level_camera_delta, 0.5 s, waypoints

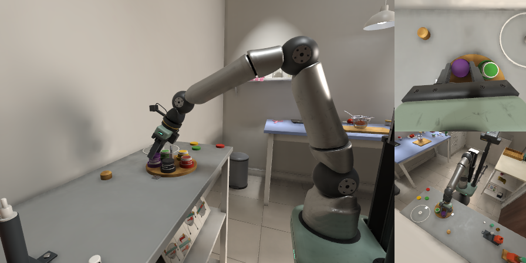R -163 228 683, -52 85 13, 24 0 97, 43. Base. Camera 288, 0 21 98, 100 1 0

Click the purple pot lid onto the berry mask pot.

R500506500500499500516
